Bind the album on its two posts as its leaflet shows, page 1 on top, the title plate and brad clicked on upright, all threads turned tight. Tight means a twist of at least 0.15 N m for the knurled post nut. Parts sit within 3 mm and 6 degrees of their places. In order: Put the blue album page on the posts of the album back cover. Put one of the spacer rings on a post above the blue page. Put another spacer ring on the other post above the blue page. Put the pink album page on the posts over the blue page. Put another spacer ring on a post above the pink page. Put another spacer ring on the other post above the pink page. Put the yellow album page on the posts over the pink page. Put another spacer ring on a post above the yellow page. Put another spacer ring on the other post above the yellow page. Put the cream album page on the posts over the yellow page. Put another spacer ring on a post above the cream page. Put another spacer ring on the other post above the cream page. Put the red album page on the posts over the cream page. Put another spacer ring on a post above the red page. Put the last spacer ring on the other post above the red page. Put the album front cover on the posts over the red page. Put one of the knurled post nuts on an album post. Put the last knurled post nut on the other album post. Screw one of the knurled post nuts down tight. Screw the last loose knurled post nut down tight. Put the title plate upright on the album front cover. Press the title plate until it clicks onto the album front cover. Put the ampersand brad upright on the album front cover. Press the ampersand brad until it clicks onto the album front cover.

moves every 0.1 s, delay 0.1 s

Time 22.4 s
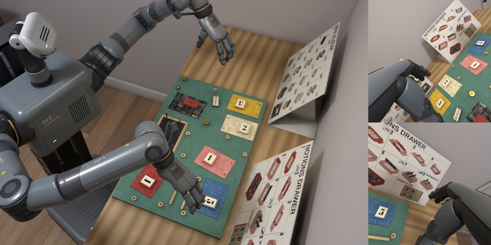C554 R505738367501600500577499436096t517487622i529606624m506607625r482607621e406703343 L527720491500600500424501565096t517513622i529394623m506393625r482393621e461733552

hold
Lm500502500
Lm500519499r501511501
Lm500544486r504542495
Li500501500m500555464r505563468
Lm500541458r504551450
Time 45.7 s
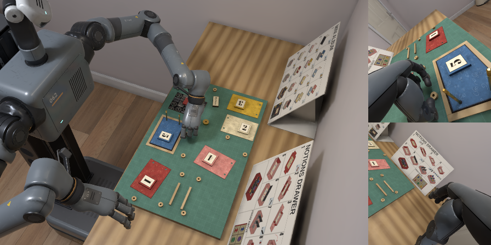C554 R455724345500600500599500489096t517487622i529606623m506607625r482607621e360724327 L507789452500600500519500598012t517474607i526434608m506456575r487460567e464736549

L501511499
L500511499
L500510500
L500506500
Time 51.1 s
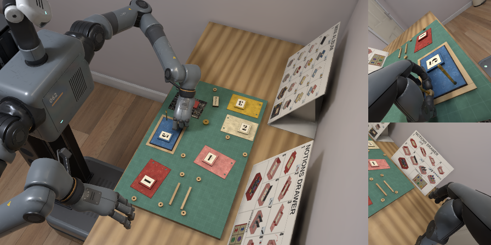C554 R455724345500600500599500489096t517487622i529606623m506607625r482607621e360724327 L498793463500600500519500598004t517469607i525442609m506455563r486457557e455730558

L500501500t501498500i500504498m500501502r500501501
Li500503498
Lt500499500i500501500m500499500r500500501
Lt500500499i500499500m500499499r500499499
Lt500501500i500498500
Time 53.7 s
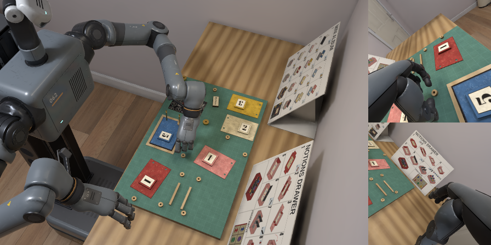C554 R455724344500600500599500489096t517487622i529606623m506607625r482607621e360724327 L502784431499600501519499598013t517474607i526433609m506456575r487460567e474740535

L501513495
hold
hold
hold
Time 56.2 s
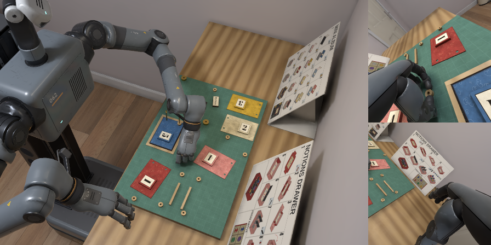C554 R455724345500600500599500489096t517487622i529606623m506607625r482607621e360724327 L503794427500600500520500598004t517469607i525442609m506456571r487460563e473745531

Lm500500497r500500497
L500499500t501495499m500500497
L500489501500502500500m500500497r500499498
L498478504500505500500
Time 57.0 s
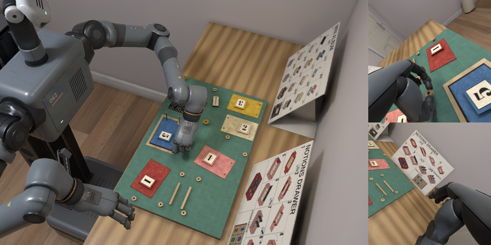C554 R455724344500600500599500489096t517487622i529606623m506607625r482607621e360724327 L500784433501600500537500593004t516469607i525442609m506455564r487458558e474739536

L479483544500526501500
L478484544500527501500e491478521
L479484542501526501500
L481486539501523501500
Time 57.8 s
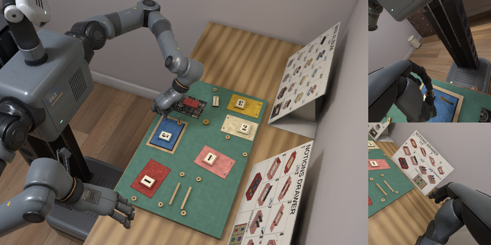C554 R455724345500600500599500489096t517487622i529606623m506607625r482607621e360724327 L484774465501600500587499549004t516469607i525442609m506455563r486458557e466725552

L500501500
L500500500500500500500
L500500501
L501501505
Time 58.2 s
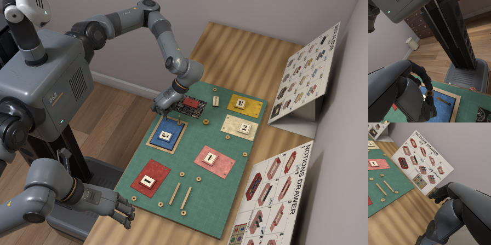C554 R455724345500600500599500489096t517487622i529606623m506607625r482607621e360724327 L484775466500600500588500548004t516469607i525442609m506455563r486458557e466725552

L503503508
L503504507
L502505504
L501505502
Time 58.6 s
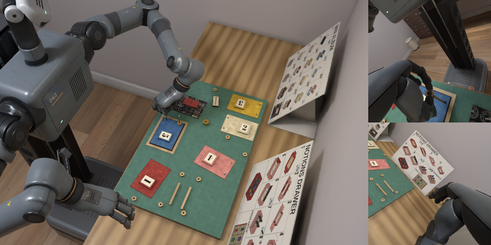C554 R455724345500600500599500489096t517487622i529606623m506607625r482607621e360724327 L485776469500600500588500548004t516469607i525442609m506455563r486458557e464724553

L500505500
L500504500
hold
hold
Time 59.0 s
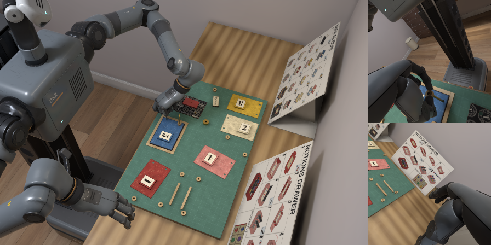C554 R455724345500600500599500489096t517487622i529606623m506607625r482607621e360724327 L485778469500600500588500548004t516469607i525442609m506455563r486458557e464725554

hold
L499506500
L499514500
L500520500
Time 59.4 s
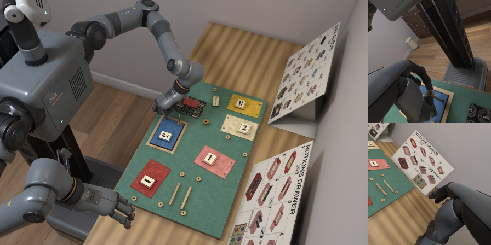C554 R455724345500600500599500489096t517487622i529606623m506607625r482607621e360724327 L485780469500600500588500548004t516469607i525442609m506455563r486458557e464725553

L500523500
L500522501
L500520501
L499516500
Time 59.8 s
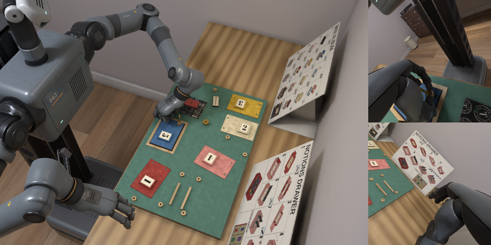C554 R455724345500600500599500489096t517487622i529606623m506607625r482607621e360724327 L485789469500600500588500548004t516469607i525442609m506455563r486458557e463730553

L500510500
L500505501
hold
hold
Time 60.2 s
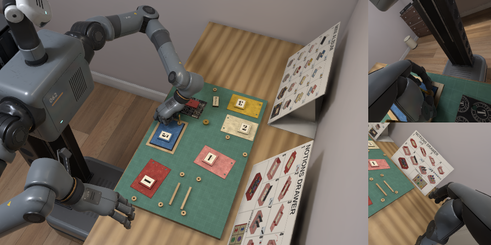C554 R455724345500600500599500489096t517487622i529606623m506607625r482607621e360724327 L485793469500600500588500548004t516469607i525442609m506455563r486458557e463732552

Lt501498500i500503499
L500500500t500499500i500501500
Lt500501500i500499500
Lt500502500i500498500
Lt500503500i500497500
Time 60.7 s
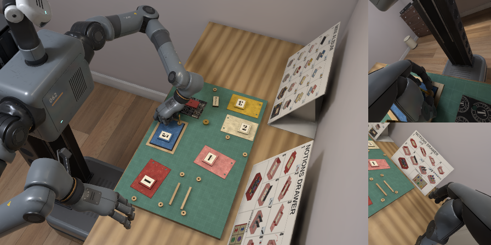C554 R455724345500600500599500489096t517487622i529606623m506607625r482607621e360724327 L485793469500600500588500548005t516470608i525442609m506455563r486458557e463732552

Lt500503500i500497500
Lt501505500i501492500m500501504r500501504
Lt501502500i501492500m500500506r500501505
Li501493500m500500506r500501505
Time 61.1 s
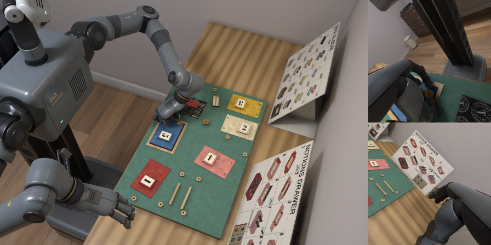C554 R455724345500600500599500489096t517487622i529606623m506607625r482607621e360724327 L485793469500600500588500548011t516473608i525437609m506455564r487458558e463732552

Li500496500m500500506r500501505
L500494500i500501500m500501505r500501505
L500483500m500501504
L500470500t500507500i500495500m500501503
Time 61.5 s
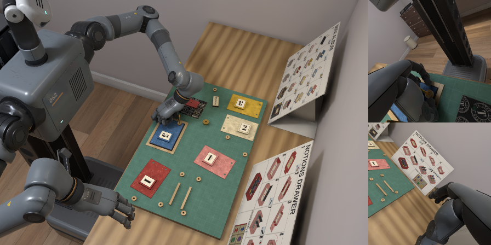C554 R455724345500600500599500489096t517487622i529606623m506607625r482607621e360724327 L485792469500600500588500548014t517474608i526431609m506456572r487460565e463732552

L500459499t500512502i501489502
L504459496500493500500t500512503i501488503m500500501e504481502
L510466490500482500500e501483504
L516479484500473500500e500488503
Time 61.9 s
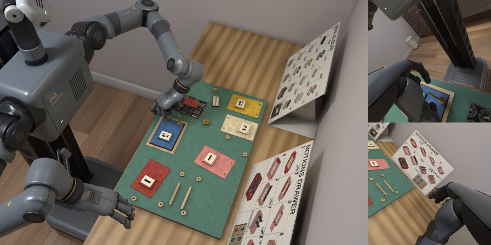C554 R455724345500600500599500489096t517487622i529606623m506607625r482607621e360724327 L485777468501600500586499551028t517484609i527422611m506457575r487460566e464724554

L521494480500469500500
L523503478500468500500
L524507477499467500500
L524507477499467499500
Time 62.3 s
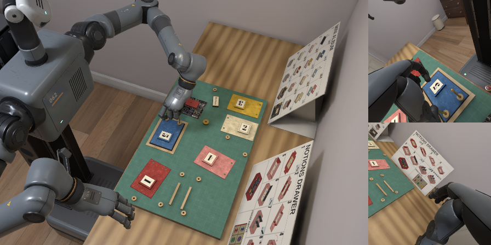C554 R455724345500600500599500489096t517487622i529606623m506607625r482607621e360724327 L493772460500600501555499583033t517487611i527419612m506456575r487460566e464722554

L523508477500467499500
L522507477500468499500
L522507477499468499500
L523507477499468498500
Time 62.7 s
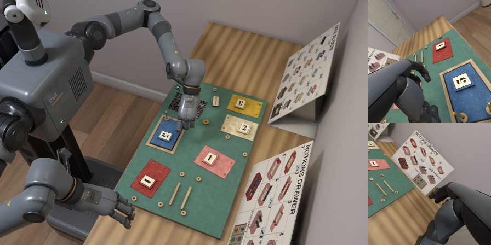C554 R455724345500600500599500489096t517487622i529606623m506607625r482607621e360724327 L503774451499600501514499599033t517487611i527419612m506456575r487460566e466726552

L523508477500468498500
L522508476500467499500
L522508476500467499500
L523508477500468498500
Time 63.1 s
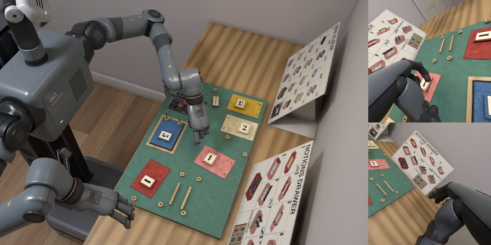C554 R455724345500600500599500489096t517487622i529606623m506607625r482607621e360724327 L514777440499600500460499592033t517487611i527419612m506456575r487460566e469734545

L523508477500467498500
L520510478500468499500
L518513480501470499500
L514517485501475498500
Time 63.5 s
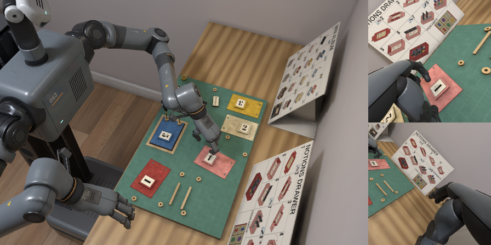C554 R455724345500600500599500489096t517487622i529606623m506607625r482607621e360724327 L524781430499600499421500562033t517487611i527419612m506456575r487460566e474745530

L507521491501482498500
L502517496500489499500
L500508500
L500502501
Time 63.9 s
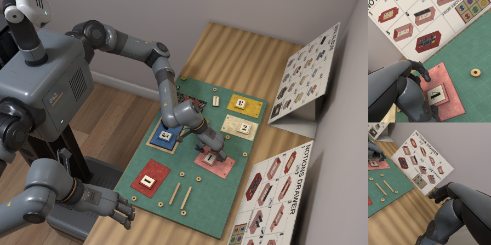C554 R455724344500600500599500489096t517487622i529606623m506607625r482607621e360724327 L528788425500600500407500536033t517487611i527419612m506456575r487460566e474752520

hold
hold
L500505499501500500500
L500509499
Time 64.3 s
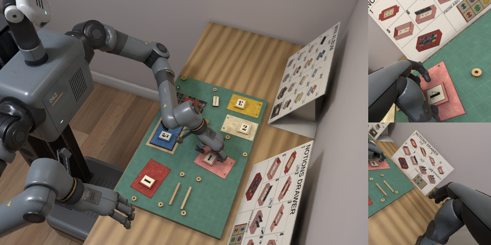C554 R455724345500600500599500489096t517487622i529606623m506607625r482607621e360724327 L528789425500600500407500536033t517487611i527419612m506456575r487460566e474752520

L500510500
L500508500t500499499i500501499
L500506500t501497500i500503500m500500499
L500504500t500498497i500502497m500499500
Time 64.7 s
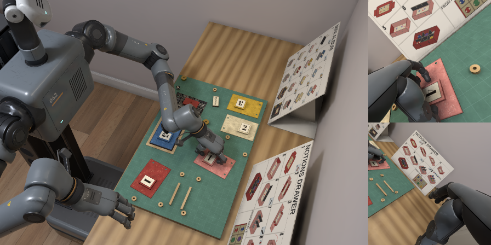C554 R455724345500600500599500489096t517487622i529606623m506607625r482607621e360724327 L529792425500600500407500536032t517487610i527420611m506456575r487460566e473753519

L500503501t500499500i500501500m500499500
Lt500497499i500504499m500500499r500500499
Lt500494499i499507498m500500497r500500497
L500502501t500492498i499508497
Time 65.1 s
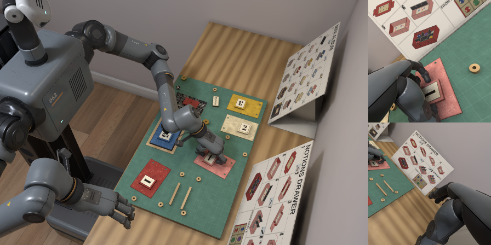C554 R455724345500600500599500489096t517487622i529606623m506607625r482607621e360724327 L529793425500600500407500536028t517484609i527423610m506456574r487460566e473753519

Lt501492497i500507497m500500497r500500497
L500501500t501492498i500507498m500500497r500500497
Lm500500497r500500497
Lm500500497r500500497
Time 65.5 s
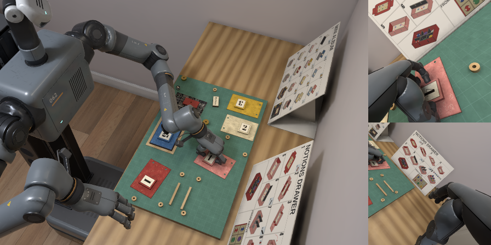C554 R455724345500600500599500489096t517487622i529606623m506607625r482607621e360724327 L529794425500600500407500536023t517481607i526426608m506456570r487460562e473754519

Lm500500497r500500497
Lm500500497
hold
Lm500500497r500499499
L500499500
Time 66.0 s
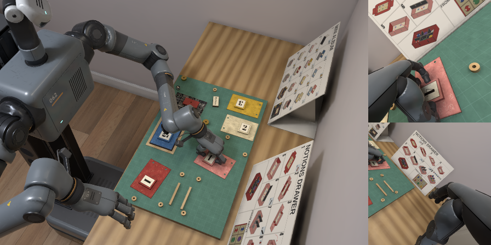C554 R455724345500600500599500489096t517487622i529606623m506607625r482607621e360724327 L529794425500600500407500536023t517481608i526426608m506456566r487460558e473754519

L500490500500503500500e504493504
L499480500500508500500r500499499
L497478501500518500500
L496481503500527500500
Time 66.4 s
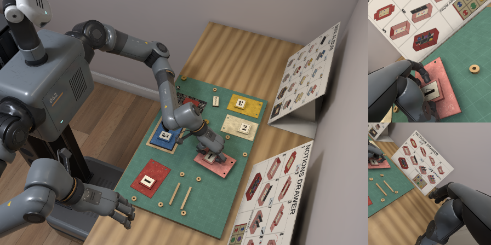C554 R455724344500600500599500489096t517487622i529606623m506607625r482607621e360724327 L528790425500600501409500541023t517481608i526426608m506456564r487459558e474751521

L494484504499531501500
L492486504499533501500
L490488505500534501500
L489490506500533501500
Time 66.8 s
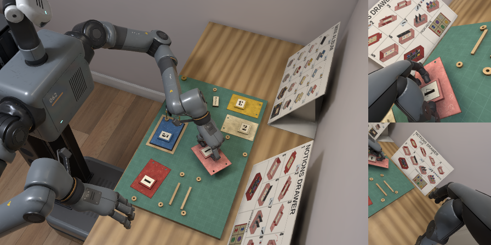C554 R455724345500600500599500489096t517487622i529606623m506607625r482607621e360724327 L525782427501600500436500577023t517481608i526426608m506456564r487458557e476743530

L488491506499533501500
L486494506500534501500
L486495507500534501500
L486496507500534501500
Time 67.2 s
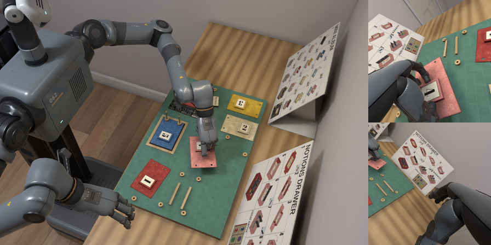C554 R455724345500600500599500489096t517487622i529606623m506607625r482607621e360724327 L520779429501600500482500598023t517481608i526426608m506456564r487458557e477734534

L486497507500534501500
L485497506500534502500
L485496506500534502500
L485497507501533501500
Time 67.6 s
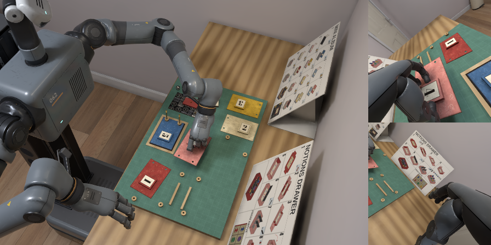C554 R455724345500600500599500489096t517487622i529606623m506607625r482607621e360724327 L513777432501600500534500594023t517481608i526426608m506456564r487458557e480732532

L485497507501534501500
L485497507501534501500
L485497506501534501500
L485497506501534501500
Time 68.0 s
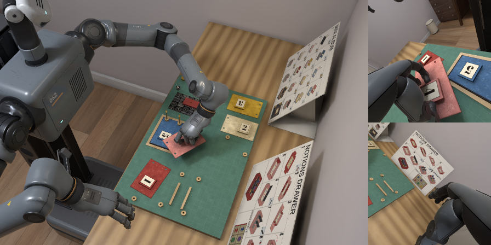C554 R455724345500600500599500489096t517487622i529606623m506607625r482607621e360724327 L507776436501600500576500565023t517481608i526426608m506456564r487458557e483732525

L486497507501534501500
L486497507501533501500e507495484
L485497507500533500500e508488487
L485496507500534500500e510478489
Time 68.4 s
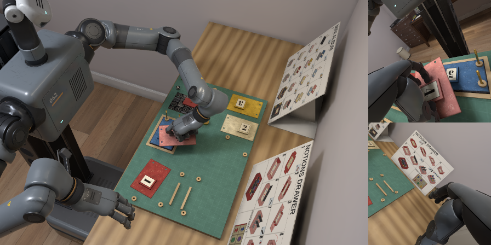C554 R455724345500600500599500489096t517487622i529606623m506607625r482607621e360724327 L501775438500600500598500520023t517481608i526426608m506456564r487458557e486730518

L486496507501534500500e511471488
L486496507501533500500e510468487
L486496506500533501500e508468488
L486496506500533501500e506470489
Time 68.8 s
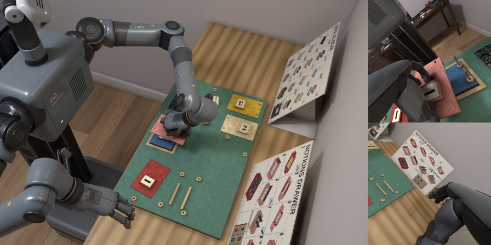C554 R455724345500600500599500489096t517487622i529606623m506607625r482607621e360724327 L494773442501600500595499468023t517481608i526426608m506456564r487458557e490719514

L486496506500533500500e505467489
L485496507500533500500e503467488
L485496507500533500500e501468489
L486496506500534500500e499464488
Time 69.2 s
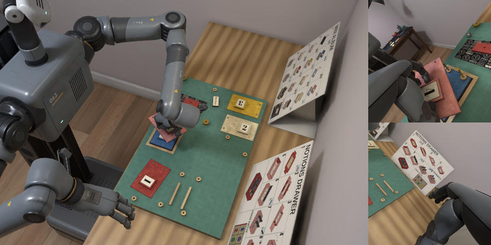C554 R455724345500600500599500489096t517487622i529606623m506607625r482607621e360724327 L488772445500600500567500425023t517481608i526426608m506456564r487458557e493705509

L486496506500533500500e498470489
L485496506500533500500e498482493
L486498506500532500500e498484495
L488500506500530500500e498486496
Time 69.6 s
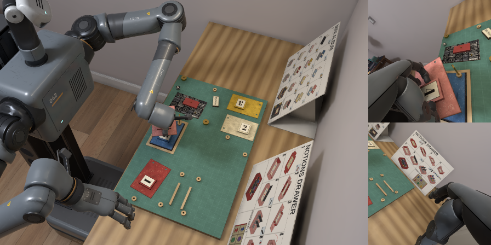C554 R455724344500600500599500489096t517487622i529606623m506607625r482607621e360724327 L482771447501600500528500404023t517481608i526426608m506456564r487458557e492693504

L491505504500524500500e499494497
L494509503501517500500
L497506501500509500500
hold
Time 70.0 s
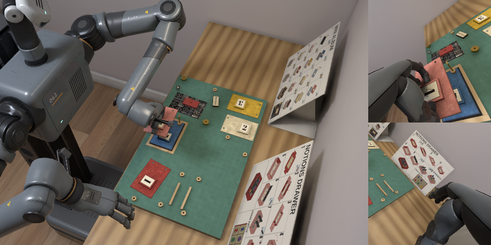C554 R455724345500600500599500489096t517487622i529606623m506607625r482607621e360724327 L477773450501600500484501401023t517481608i526426608m506456564r487458557e492689503

hold
hold
L505502500
L510504500500500501500
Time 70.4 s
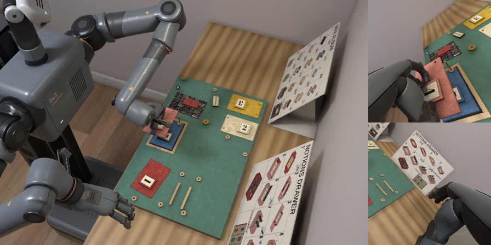C554 R455724345500600500599500489096t517487622i529606623m506607625r482607621e360724327 L477773450500600500481500402023t517481608i526426608m506456564r487458557e492690503

L512505500
L511505500
L508505500
L504505500
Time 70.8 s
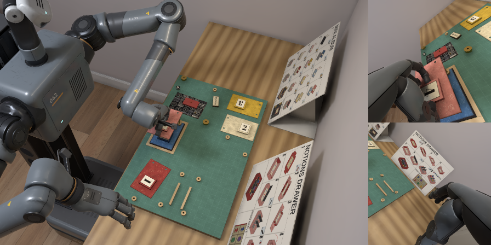C554 R455724345500600500599500489096t517487622i529606623m506607625r482607621e360724327 L482775450499600500481500402023t517481608i526426608m506456564r487458557e492691504

L501505500
L500505500
L500503500
hold
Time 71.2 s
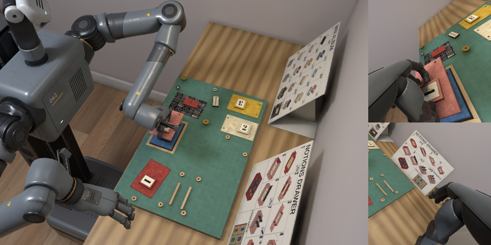C554 R455724345500600500599500489096t517487622i529606623m506607625r482607621e360724327 L483777450499600500481500402023t517481608i526426608m506456564r487458557e492692503

hold
L500506501
L500513501
L500518500
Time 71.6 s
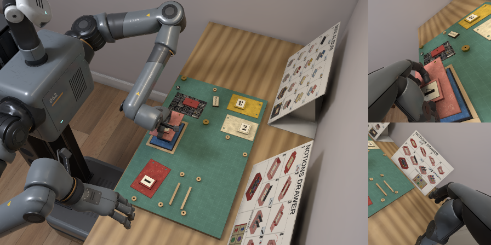C554 R455724345500600500599500489096t517487622i529606623m506607625r482607621e360724327 L483779450500600500481500402023t517481608i526426608m506456564r487458557e492693503

L500520500
L500519500499500500500
L499517500
L499513501
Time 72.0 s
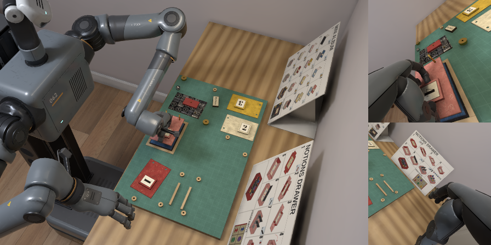C554 R455724344500600500599500489096t517487622i529606623m506607625r482607621e360724327 L483787450499600499481499402023t517481608i526426608m506456564r487458557e493698502

L500508501
L500504500
hold
L500500500
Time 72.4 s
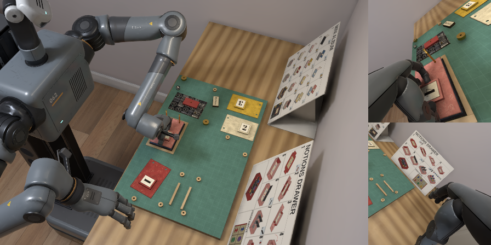C554 R455724345500600500599500489096t517487622i529606623m506607625r482607621e360724327 L483791450499600499482499402023t517481608i526426608m506456564r487458557e493701501

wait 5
Lt501495499i499506499r500499500
Lt501498500i500502500r500499500
Lt500501500i500499500r500501500
Lt500501500r500501500
Lt500502500i500498500
hold
Lt500502500i500498500
L500499500t500503501i500497502
L500498500t500502501i500496503
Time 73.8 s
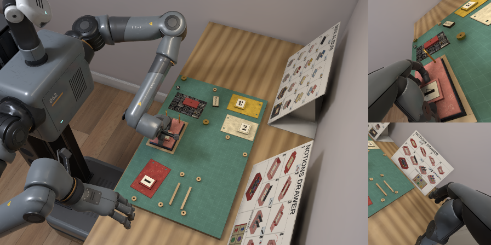C554 R455724345500600500599500489096t517487622i529606623m506607625r482607621e360724327 L483791450499600499481499402027t517484608i527424608m506456564r487458557e493701501

hold
L500497500t501498499i500502500m500501511r500502510
L501488499500498500500t500492499i499509499e499491499
L502479496500494500500t500489499i499511498m500500509
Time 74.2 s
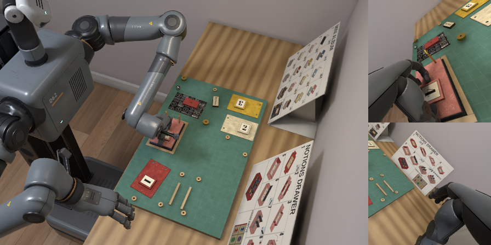C554 R455724344500600500599500489096t517487622i529606623m506607625r482607621e360724327 L483790450499600499481499402030t517485609i527421611m506456566r487459559e493700501

L506480485500483500500t500492500i499506499
L511487474500473500500t500499500i499505500
L514496466501469500500i500503500
L515502463501468500500t500501500e499510471
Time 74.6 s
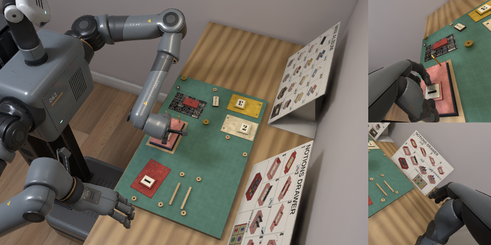C554 R455723345500600500599500489096t517487622i529606623m506607625r482607621e360724327 L486782443500600499506499400015t517476608i526431609m506456575r487460567e493698498

L515504462500467500500t500497500e498513469
L516504462499467500500t501499499i500502499e497514471
L516504463499467500500t501497498i500504498m500500498r500499498e496514473
L516504464500467500500t500500499i500501500m500499500r500499500e494514474
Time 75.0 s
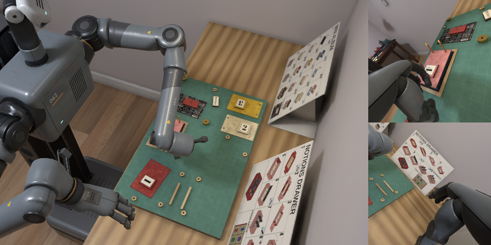C554 R455724344500600500599500489096t517487622i529606623m506607625r482607621e360724327 L492784426500600500553500415014t517475608i526434609m506456575r487460567e492703484

L515504465500468499500t500497500i500502500m500500499r500500499e492514474
L514505468500471499500t499499501i500498501m500500501r500500501e492513476
L511510477499477499500e493511483
L507514486499485499500r500500501
